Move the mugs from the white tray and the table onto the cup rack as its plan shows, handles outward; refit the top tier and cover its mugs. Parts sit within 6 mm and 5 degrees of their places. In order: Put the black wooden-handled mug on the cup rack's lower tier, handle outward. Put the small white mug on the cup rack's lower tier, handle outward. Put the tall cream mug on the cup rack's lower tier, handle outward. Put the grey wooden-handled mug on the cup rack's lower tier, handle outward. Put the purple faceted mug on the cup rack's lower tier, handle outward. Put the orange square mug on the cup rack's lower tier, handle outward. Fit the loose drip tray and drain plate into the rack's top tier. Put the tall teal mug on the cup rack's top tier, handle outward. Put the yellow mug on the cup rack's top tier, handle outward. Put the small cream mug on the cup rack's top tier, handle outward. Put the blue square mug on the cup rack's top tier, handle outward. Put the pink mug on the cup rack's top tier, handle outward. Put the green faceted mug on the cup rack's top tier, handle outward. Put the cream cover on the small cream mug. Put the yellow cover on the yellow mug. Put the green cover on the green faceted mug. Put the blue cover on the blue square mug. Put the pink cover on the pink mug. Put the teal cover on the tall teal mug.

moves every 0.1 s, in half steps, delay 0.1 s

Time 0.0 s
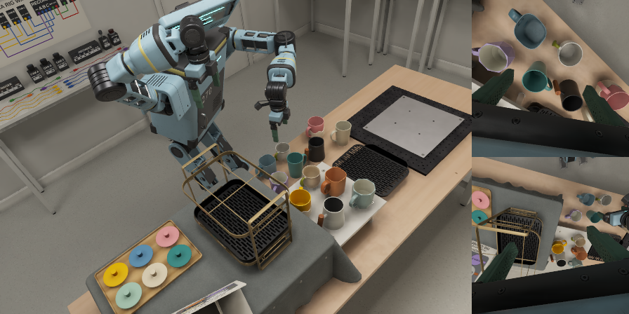C544 R449655487500600500540500592110e377627480 L505752542500600501540499592110e520690617

hold
B500502498
B502506492
B504511485
B505517478
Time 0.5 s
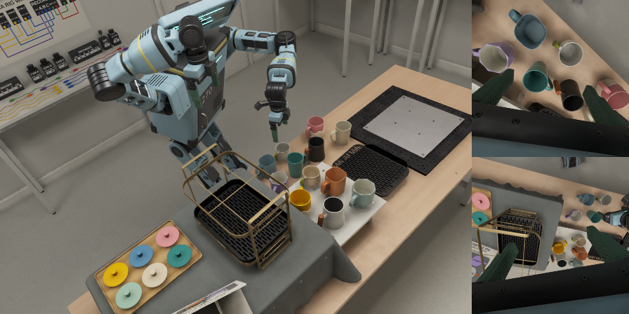C544 R448655487500600500541500591110e376627482 L505752542500600501542499591110e521690617

B507522471
B508526464
B510530460
B511532457
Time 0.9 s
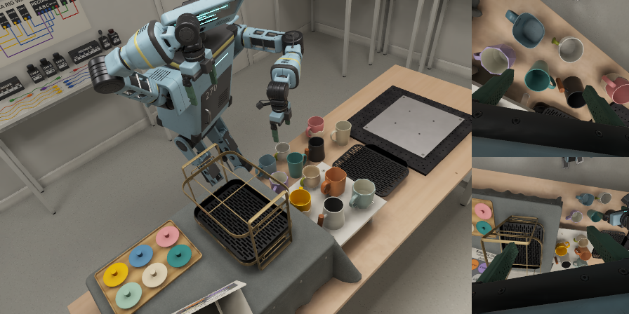C544 R445655492500600500550500587110e373627492 L506752541500600501550499587110e528690614

B511534454
B512535452
B512535452
B511534453
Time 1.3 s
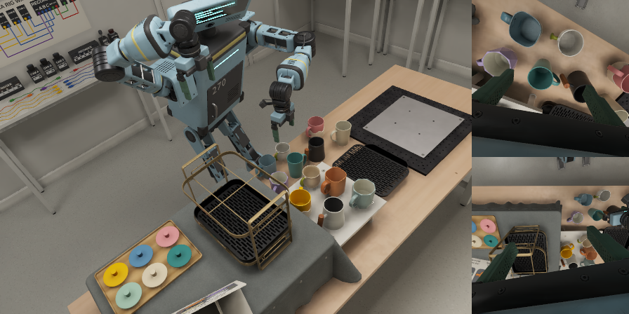C544 R441655500500600500561500579110e370627509 L509752540500600501562499579110e541690609

B511533456
B510530460
B509526464
B507522469
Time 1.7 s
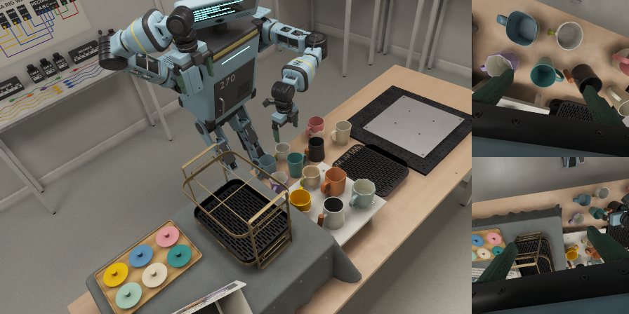C544 R439655508500600500571500570110e369627527 L511752538500600501572500570110e552690602

B505518476
B504513483
B502508490
hold
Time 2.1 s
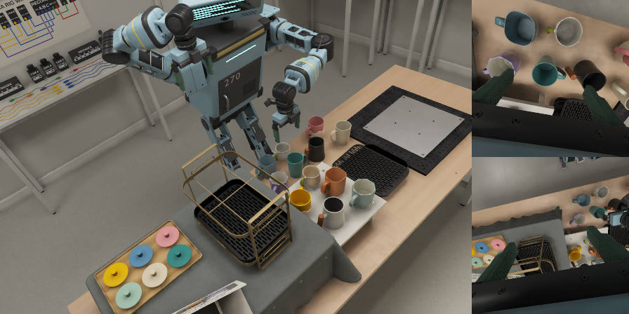C544 R438655511500600499576500565110e369627536 L512752537500600500576500565110e558690598

hold
hold
hold
hold
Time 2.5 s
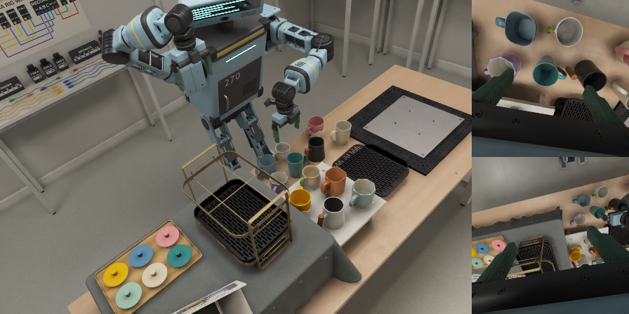C544 R437655511500600500576500565110e369627537 L511752537500600501576499565110e558690597

hold
R502514496502500500500e504518482 L498514500502500500500e504520497
R505534493502500502500e506548465 L498536502502500502500e511552491
R505548493e507570457 L498552502e518574488
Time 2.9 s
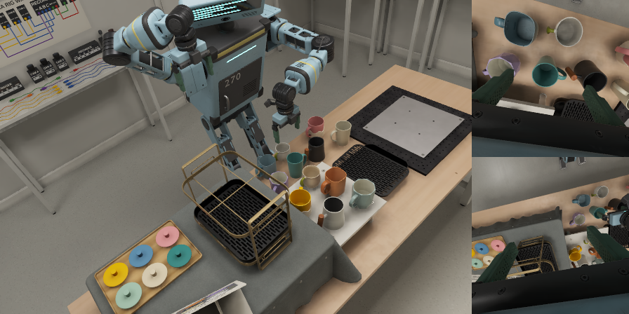C544 R438659511499600501576500565110e370631533 L511756538499600502576500565110e559695597

R500540498e502572468 L502540498e518566488
R495524505e498556482 L502520498e513548490
R493508511498500498500e495534491 L502504500498500498500e507526495
R495498507e494512497 L500496500498500498500
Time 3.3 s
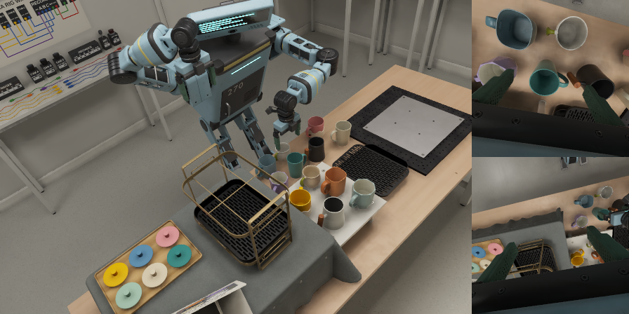C544 R438666511499600500576500565110e370642529 L512762537499600501576500565110e562706595

R498498502e498500500 L500498498
hold
hold
hold
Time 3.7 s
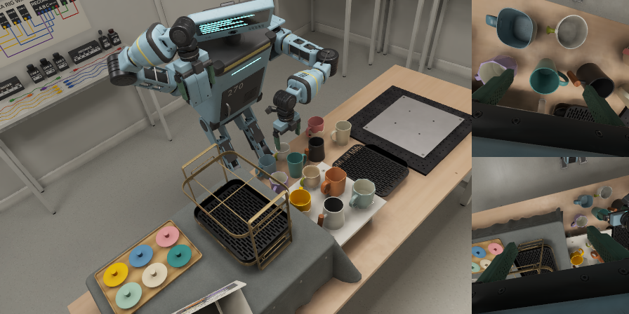C544 R438665511500600500576500565110e370644528 L512762537500600501576499565110e562706595

L500500502
R498500500500502498500
R494502497500506498500
R489502493500512496500
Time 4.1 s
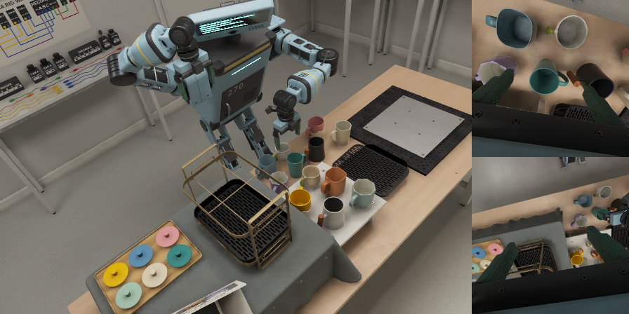C544 R437665511501600500577500564110e370644528 L512762537500600501576499565110e562706595

R483504492500516496500
R477506489501520494500e477510509
R473506489501522492500e472514513
R471508486503526490500e469520510
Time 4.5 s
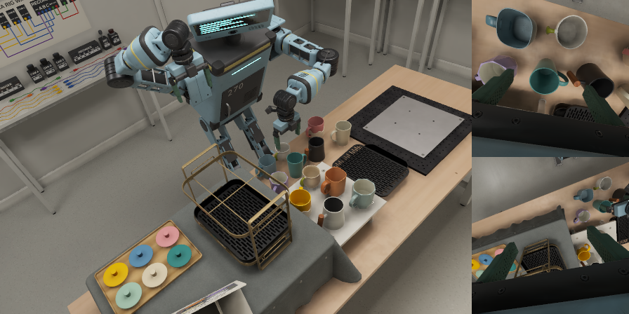C544 R433666509505600500584496554110e366646529 L512762537500600501576499565110e562706595

R470512484503530490500e467524508
R468514484503532490500e465528508
R465518486505534489500e465534508
R467520486510536487500e463538508
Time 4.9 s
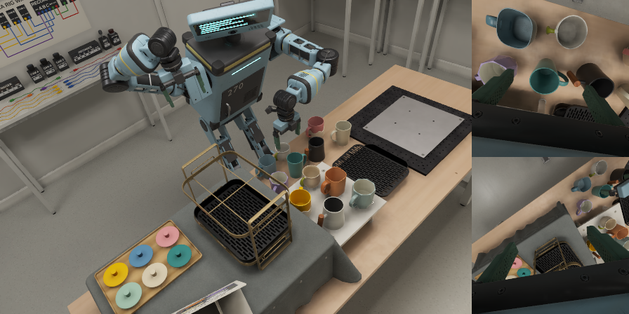C544 R426669506513599501594488533110e358652531 L512762537500600501576500565110e562706595

R470524484510538487500e465542504
R472528483512538485500e466548502
R476534485514538486500e468552500
R482536486516536486500e472554497
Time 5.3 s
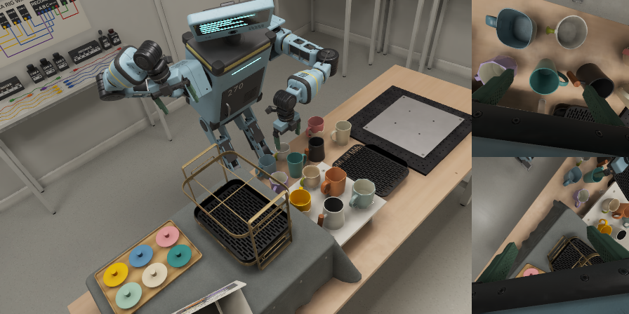C544 R420674502525597504597475503110e350661532 L512762537500600501576500565110e562707595

R490538487518536486500e479556491
R497540488520534486500e483558488
R507540491522532488500
R515540492522530488500
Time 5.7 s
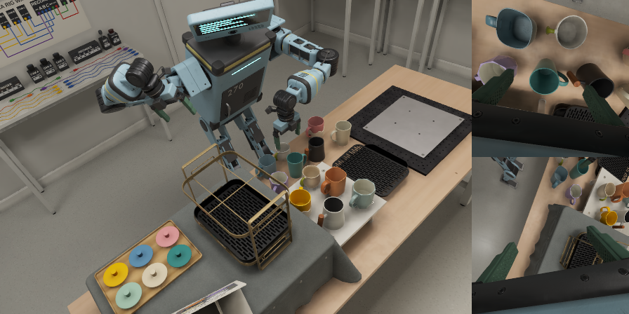C544 R418682500537593509591467474110e345674531 L512762537500600501576499565110e562706595

R523540495521528490500e501560476
R531536498523524493500e510558469
R540534501523522493500e516550468
R546530504523520495500e520542466
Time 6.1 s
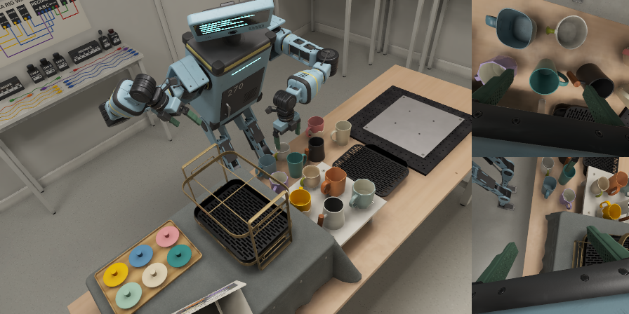C544 R423691499546587516580467450110e346686525 L512762537500600501576499565110e562707595

R551524508520518498500e526538465
R555520513520516500500e531532463
R557520515518514502500e533524464 Le500502500
R558514517516512504500e535518464
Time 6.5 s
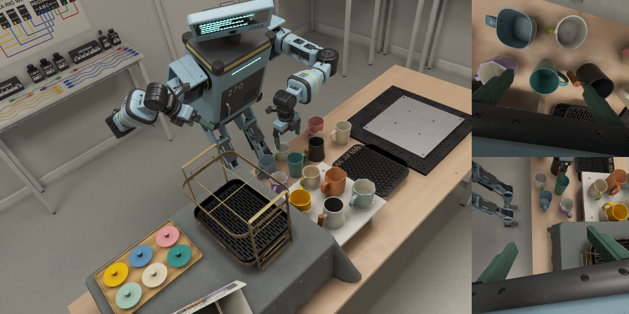C544 R434696501550584524572475435110e351695518 L512761537500600501576499565110e562706595

R560510521515512506500e541512461
R558508523513510508500e538502466
R551506524509510507500e536496472
R549502524507510507500e535492474
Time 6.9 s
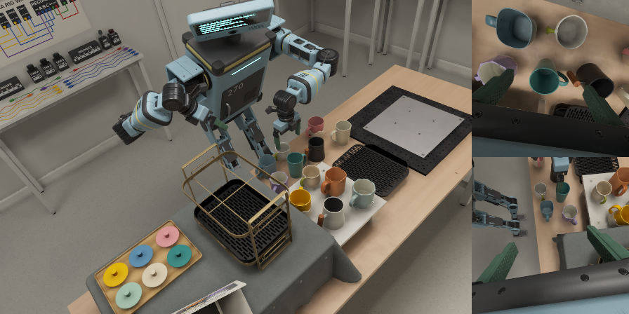C544 R447698505548583528567486427110e360697510 L512762537500600501576499565110e562707595

R544502523507508509500e535490476
R540502523505508509500e533486480
R536502522503508508500e528484483
R530502522503508508500e528484485
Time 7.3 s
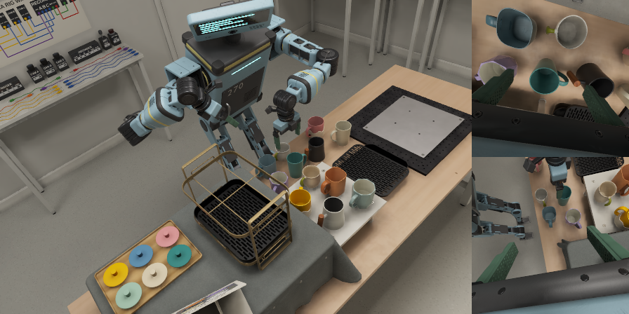C544 R456699510544585529563494423110e367695505 L512762537500600501576499565110e562706595

R526500519501506508500e526484487
R522500517499506506500e521484490
R518500514499506506500e519484492
R513502510501504506500e517484494
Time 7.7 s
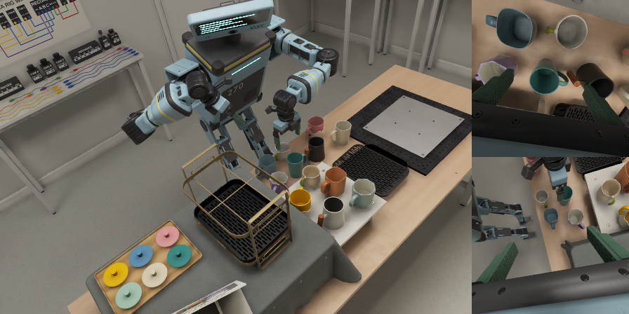C544 R461699514540587528559498419110e373691502 L512762537500600501576499565110e562706595

R509500507500502504500
R507500505500502502500
hold
hold
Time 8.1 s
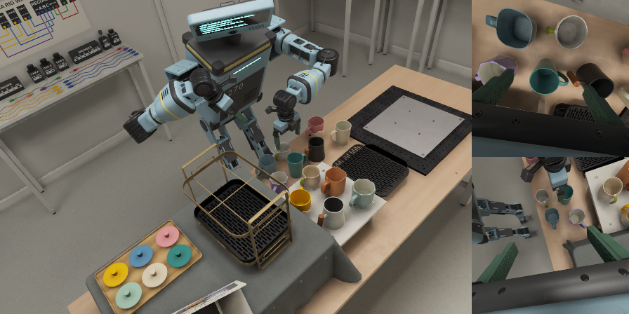C544 R463699516538588527558500418110e376689501 L512762537500600501576499565110e562707595

R500500500
E510498
E535493
E567487
E594482
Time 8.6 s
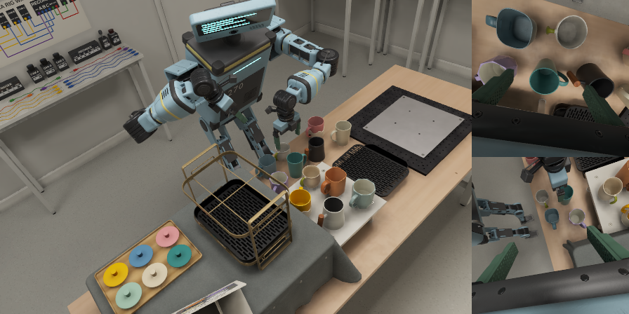C544 R463699516538588527558500418110e376689501 L512762537500600501576499565110e562707595

E605480
E595482
E566488
hold
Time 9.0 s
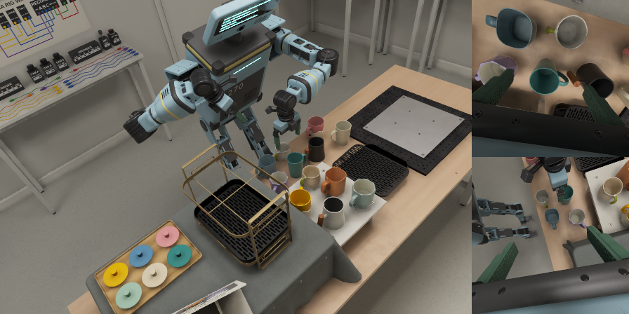C544 R463699516538588527558500418110e376689501 L512762537500600501576499565110e562707595

hold
hold
hold
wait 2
L503500503500492500497
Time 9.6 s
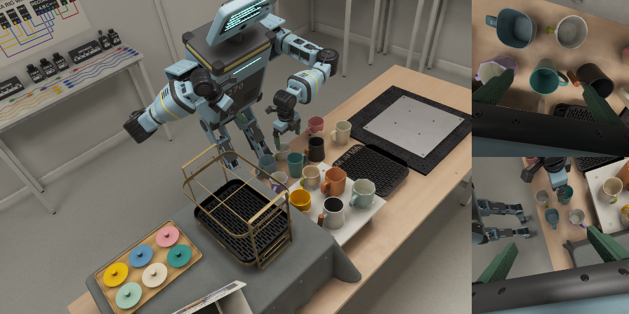C544 R463699516538588527558500418110e376689501 L512762537500600501576499565110e562707595

L506502505500482500490
L512504510502468501500
L518506515502456501490
L524508521500444503500
